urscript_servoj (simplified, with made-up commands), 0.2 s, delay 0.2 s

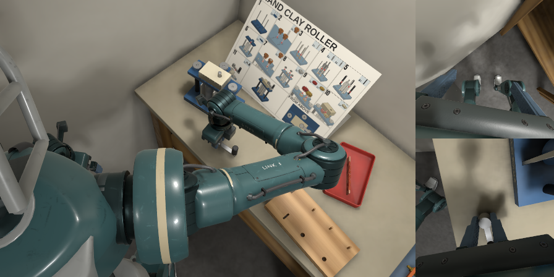R joints 43 71 -74 109 -114 69 -8, 356 -353 21, 0 0 -100, 75 -66 0, 24. L joints -1 9 -41 122 1 -106 30, 295 62 21, 17 -3 -99, -21 -98 -1, 110. Torso joints 413. Base. Camera -110 -255 981, 44 -6 -89, -8 -100 3
right: servoj([0.7559, 1.2470, -1.2880, 1.9084, -1.9853, 1.1985, -0.1466])
right: rq_move(200)
left: servoj([-0.0219, 0.1570, -0.7239, 2.1222, 0.0116, -1.8541, 0.5315])
left: rq_move(0)
set_torso([0.413])
set_base([0.000, 0.000, 0.0000])

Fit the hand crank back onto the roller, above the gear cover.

right: servoj([0.8903, 1.2880, -1.1839, 1.9696, -1.8457, 1.3936, -0.1807])
right: rq_move(212)
left: servoj([-0.0223, 0.1578, -0.7239, 2.1230, 0.0114, -1.8542, 0.5315])
